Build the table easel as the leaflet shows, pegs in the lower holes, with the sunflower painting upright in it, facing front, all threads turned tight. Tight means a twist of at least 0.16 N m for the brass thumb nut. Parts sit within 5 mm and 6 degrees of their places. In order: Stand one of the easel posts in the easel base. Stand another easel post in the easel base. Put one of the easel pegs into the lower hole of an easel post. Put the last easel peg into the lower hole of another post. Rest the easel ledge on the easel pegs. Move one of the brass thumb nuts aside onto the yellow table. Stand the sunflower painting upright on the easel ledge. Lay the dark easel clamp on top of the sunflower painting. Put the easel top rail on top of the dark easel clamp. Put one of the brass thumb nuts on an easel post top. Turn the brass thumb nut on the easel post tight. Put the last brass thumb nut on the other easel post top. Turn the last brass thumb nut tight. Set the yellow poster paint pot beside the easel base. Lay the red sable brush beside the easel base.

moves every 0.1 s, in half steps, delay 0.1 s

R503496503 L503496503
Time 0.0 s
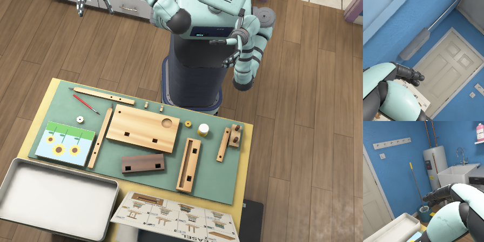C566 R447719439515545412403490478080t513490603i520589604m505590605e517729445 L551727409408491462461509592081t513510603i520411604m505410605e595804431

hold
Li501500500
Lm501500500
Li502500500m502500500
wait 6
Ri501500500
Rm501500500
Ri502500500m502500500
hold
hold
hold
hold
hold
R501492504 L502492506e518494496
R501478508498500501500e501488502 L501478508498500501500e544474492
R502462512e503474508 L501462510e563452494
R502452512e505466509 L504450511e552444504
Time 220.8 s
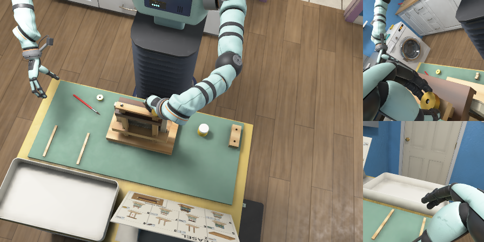C566 R400776398554579469465487407079t513493604i520585605m505585605e377722503 L500751364501600501588499452024t513479604i520442605m505443605e564730399

L507498503500394500500t500502500i500497500m500497500e587538505
L505498503498390500500t500505500i500495500m500495500
L500496502498388500500m500495500
L498496502498390502500m500497500
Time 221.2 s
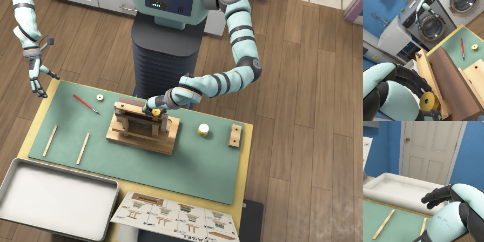C566 R401776398553579469465487407079t513493604i520585605m505585605e377722503 L500751364502600500597498523032t513483604i520438605m505438605e581733400

L498498502498390502500e523470504
L500498502498390502500
L502496502498392500500
L502496502500392500500
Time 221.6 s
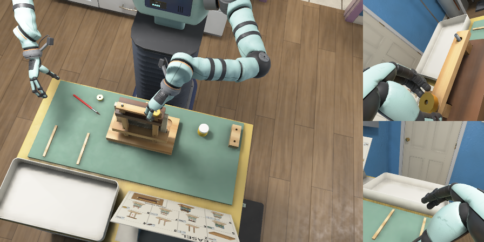C566 R401776398553579469465487407079t513493604i520585605m505585605e377722503 L500752364501600501549499587035t513484604i520437605m505437605e582724400

L502496502500390500500
L502496502498390498500
L500494502498390498500
L502494502498396498500t500497500i500502500m500503500
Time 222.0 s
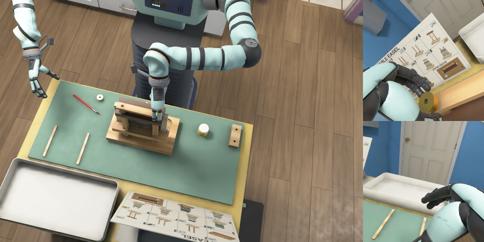C566 R401776398553579469465487407079t513493604i520585605m505585605e377722503 L500752364500600501468499595035t513484604i520437605m505437605e566708401

L502494502498432498500t500495500i500505500m500505500
Lm500505500
L505496503502530500500t500496500i500505500m500505500
Re500502498 L507498503502574500500t500496500i500505500m500505499e566558481
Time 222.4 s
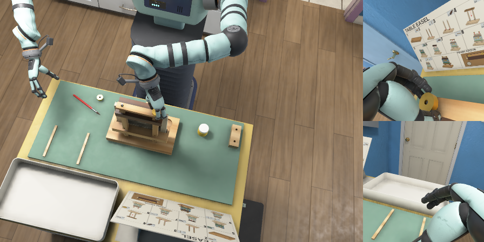C566 R400776398554579469465487407079t513493604i520585605m505585605e377722503 L499751364500600500450500587025t513480604i520442605m505442606e561703403

L507498503500592500500m500500499
L505498503500596502500t500496499i499502500m500502499
L501498504500598502500t500485496i499506498m500506498
L500498502500598500500t501477492i498511496m500512496
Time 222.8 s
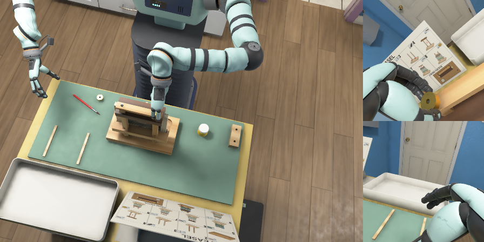C566 R401776398553579469465487407079t513493604i520585605m505585605e377722503 L500751364501600501519499598022t513478604i520443606m505443605e577719400

L502498502500598500500
L502498502500598502500i498512497m500512496
L504498501500598502500i498511497m500511496
L504498501502596502500t501481493m500510496
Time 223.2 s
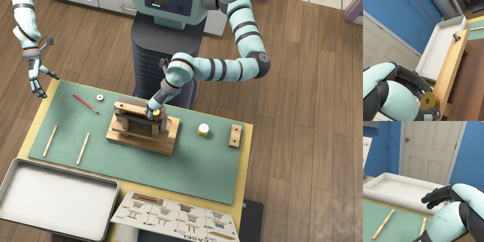C566 R401776398553579469465487407079t513493604i520585605m505585605e377722503 L500751364501600500585499552020t513477604i520444605m505444605e584730401

L502498502502596502500t501483495i499510497m500509497e473536497
L502498502500596502500t500485496i499508498m500508498
L502498502500596502500t500487496m500507498
L500498502500598500500t500488497i499507498
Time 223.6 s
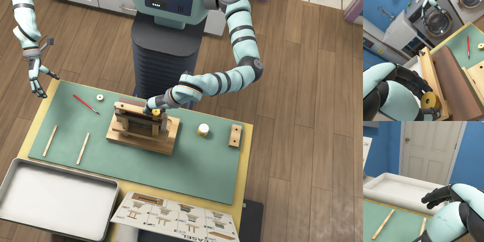C566 R401776398553579469465487407079t513493604i520585605m505585605e377722503 L500751364500600501600500491021t513477604i520444605m505444605e577735400

L500498502500598500500t500489497i499506498m500506498
L502498502500590500500t500490497m500505498
L503496504498554500500i499505498
L503496504498518498500t500488497m500506498
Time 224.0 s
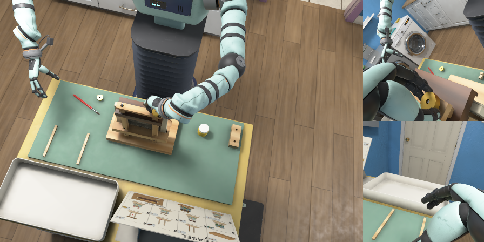C566 R400776398553579469465487407079t513493604i520585605m505585605e377722503 L500751364499600501577501436021t513478604i520444605m505445605e561729399

Lt500485496i499507499m500507498
Lt500482495i499509498m500508497
L505498503500500500500t500481495m500509497
Lt501483495
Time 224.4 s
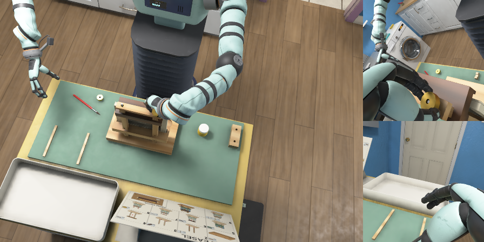C566 R401776398553579469465487407079t513493604i520585605m505585605e377722503 L500751364500600500576500435020t513477604i521444605m505444605e560728399

Lt501485496i498508498m500508497
L502498502500502500500t500492498i499504499m500504499
L503498504500504500500t500500499i500499500m499500500
L503498504500480498500t500501500m500499500
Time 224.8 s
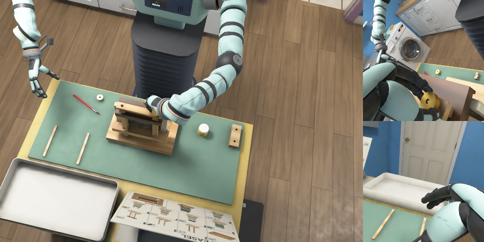C566 R401776398553579469465487407079t513493604i520585605m505585605e377722503 L500751364500600500575500434022t512478604i520444605m505444606e560728399

L502498502500434498500t500501500i500498500m500498500
L505498503500402500500t500501500i500498500m500498500
L505496503498392502500t500502500i500497500m500497500
L503496504498390502500t501505500i500495500m500494500e571512510
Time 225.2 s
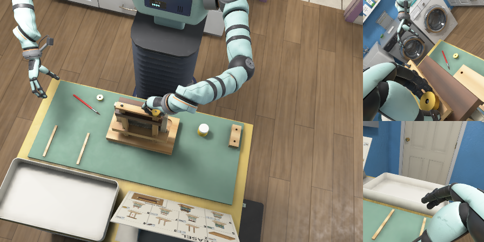C566 R401776398553579469465487407079t513493604i520585605m505585605e377722503 L500751364502600500600498502027t512481604i521441605m505441606e577733400

L501496504498390502500t501504500
L500496502498390502500m501497500
L500496502500392502500t500501500i499499500
L500498502500392502500e485454497
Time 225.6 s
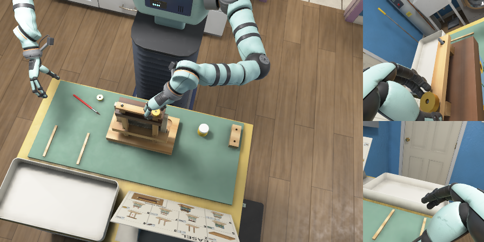C566 R401776398553579469465487407079t513493604i520585605m505585605e377722503 L500751364501600501573499568034t513484604i521437605m505437606e585728401

L500498502500390500500
L500496502498390500500
L502494502498392498500
L503496504500392498500
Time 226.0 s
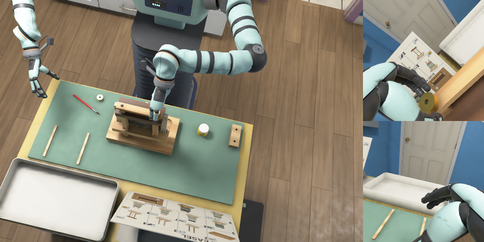C566 R401776398553579469465487407079t513493604i520585605m505585605e377722502 L500752364500600501499499600035t513484604i520437605m506437606e574714400

L502496502500390498500
L502494502500410498500t500495501i500505500m500506500
L503492504500450498500
L503494504500502500500t500495500i500505500m500506500
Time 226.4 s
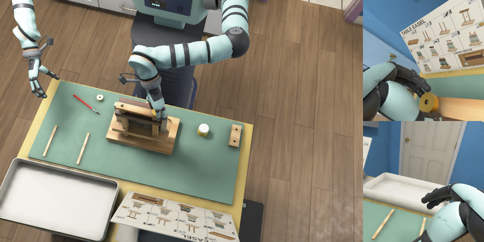C566 R400776398554579469465487407079t513493604i520585605m505585605e377722502 L499751364500600500441500581028t513481605i520440606m506441606e558702404

L505498503500556500500i500503500
Re500502498 L507498503500588500500t500493498i500503499m499504498e575568479
L505498503500596502500t501485496i499507498m499507497
L502498502500596502500t502477492i499511496m499510495
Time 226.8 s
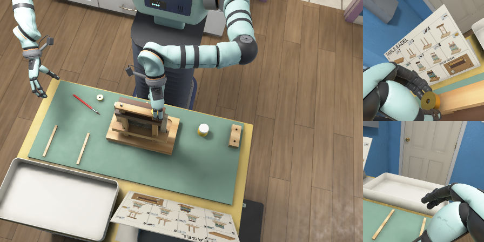C566 R401776398553579469465487407079t513493604i520585605m505585605e377722502 L500751364500600501501499600021t514477604i520443605m505444605e572713400

L500498502500596500500i499511497m500510496
L502498502500598500500t501478492i499512497m500511496
L502496502500598502500
L504496501502598502500t501480493
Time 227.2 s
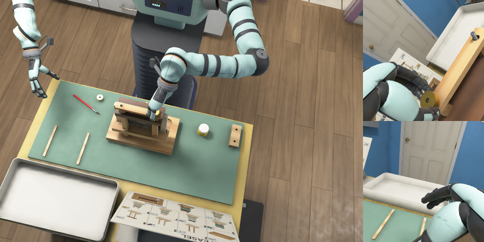C566 R401776398554579469465487407079t513493604i520585605m505585605e377722502 L500751364501600500561499579020t514476604i521443605m505444605e583726401

L504498501502598502500t500482494i498510497m500509497
L502496502500596502500t500484495i498509497m500508497
L502496502500596502500t500486496i498508498m500507498e466528494
L502498502500596502500t500487496m500506498
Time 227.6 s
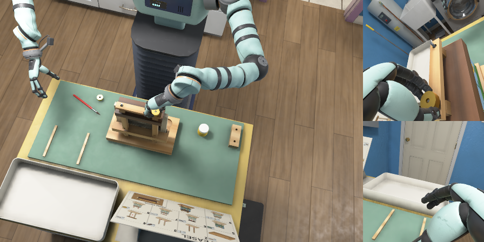C566 R401776398553579469465487407079t513493604i520585605m505585605e377722502 L500751364501600500598499518021t513477604i520443605m505444605e581734400

L502496502500596502500i499507498
L503496504500596500500t499488497
L501498504500598500500
L501496504500578500500t500494499i499504499m500503499
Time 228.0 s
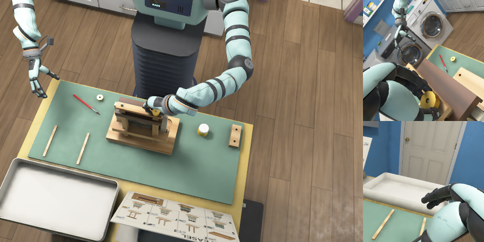C566 R401776398553579469465487407079t513493604i520585605m505585605e377722503 L500752364499600501581501441021t513477604i520444605m505444605e565731399

L503496504498540498500t501499500i500499500m500500501
L505496503497488496500t501500500m500499500
L505496503500432498500t500501500i500498500m500498500
L507498503500400500500t500501499i500498500m500498499
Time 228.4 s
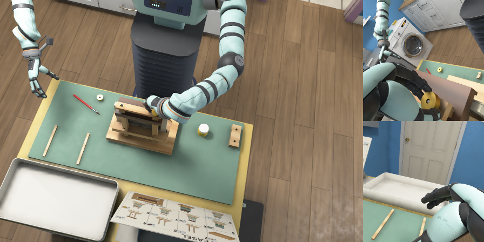C566 R400776398554579469465487407079t513493604i520585605m505585605e377722503 L499751364501600500588499452024t513479605i520442605m505443606e567731399

L507498503498392500500t501502499i500497500m500497499e585528508
L502498502498390500500t500505500i500495500m500495500
L498496502500388502500i500497500m500495500
L498496502500390502500m500497500
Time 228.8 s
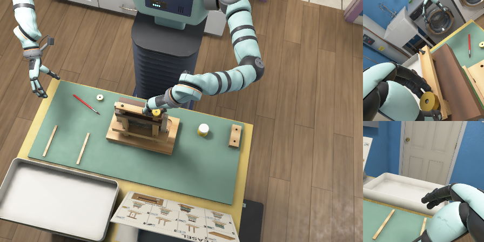C566 R401776398553579469465487407079t513493604i520585605m505585605e377722503 L500751364501600501595499533033t513483604i520437605m505438605e583732401

L500498502498390500500e511460502
L502496502498392500500
L502496502498392500500
L502496502498390500500
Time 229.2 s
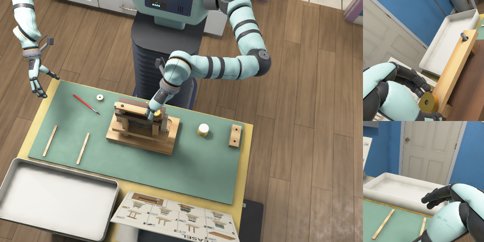C566 R401776398553579469465487407079t513493604i520585605m505585605e377722502 L500752364500600501540499592035t513484604i520437605m505437605e581721400

L500496502498390498500
L500496502500390498500
L502496502500390498500m501500500
L504494501498412498500t500494500i500505500m501504500
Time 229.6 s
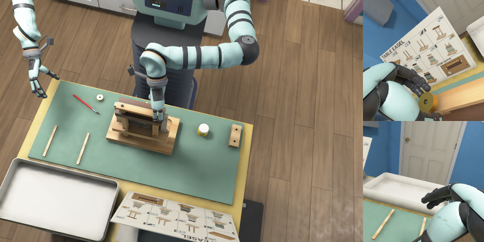C566 R400776398553579469465487407079t513493604i520585605m505585605e377722502 L500752364499600501459499591035t513484604i520437605m505437605e564705402

L502492502498450498500
L505494503500502498500m500505500
L505498503500556500500t500496500i500505500m500505500e546542483
L505500503502588500500t500497500m500505500
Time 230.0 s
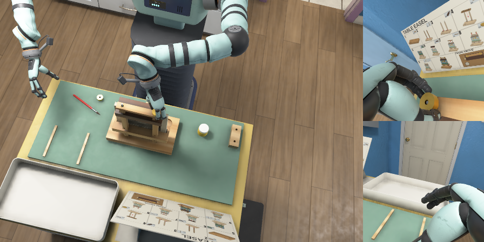C566 R400776398554579469465487407079t513493604i520585605m505585605e377722502 L499752364500600501465499594024t513479605i520443605m506442605e563705402

L505498503500596500500t500492498i500504499m500503499
L504496501500598502500t501481494i499507498m499506497
L502498502500598502500t501476491i498510497m499509496
L503498504500598500500t501479493m499509497
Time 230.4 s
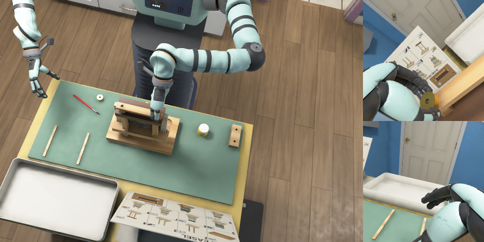C566 R401776398553579469465487407079t513493604i520585605m505585605e377722503 L500752364501600501528499596021t514476604i520443605m505443605e579720400

L503496504500598500500i499512497m500510497
L504496501500596502500
L504496501501596504500t500481494i499511497
L502498502500598502500t500483494i498509497m500508497
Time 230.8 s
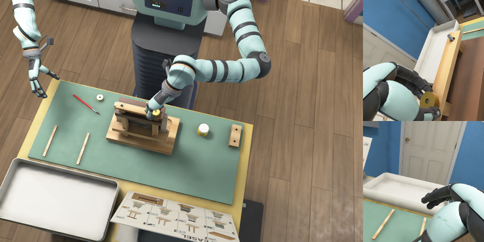C566 R401776398553579469465487407079t513493604i520585605m505585605e377722503 L500752364501600500585499553020t514476604i521444605m505443605e585730401

L502498502500598502500t499485495m500507497
L502496502500596502500t499486496i499507498m500506498e447518492
L502496502500596500500t499487496
L500496502500596500500t500486496
